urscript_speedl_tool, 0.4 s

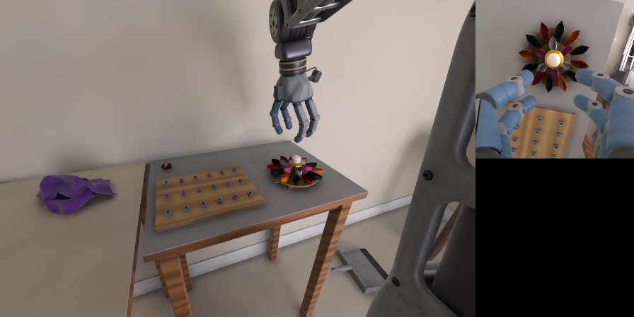R 152 180 502, 17 98 12, 53 1 -85, 50, tips 18 -33 147, 18 33 146, -18 33 147, -18 -33 147. Base. Head -19 28. Camera 344, 0 47 88, 100 0 0

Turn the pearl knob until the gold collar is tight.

speedl(in_tool([-0.022, 0.009, -0.055, 0.09, 0.41, -0.31]), a=5)
rq_move(153)
set_thumb([0.000, 0.000, 0.000])
set_index([0.000, 0.000, 0.000])
set_middle([0.000, 0.000, 0.000])
set_ring([0.000, 0.000, 0.000])
set_base([0.000, 0.000, 0.000])
set_head([0.00, 0.00])
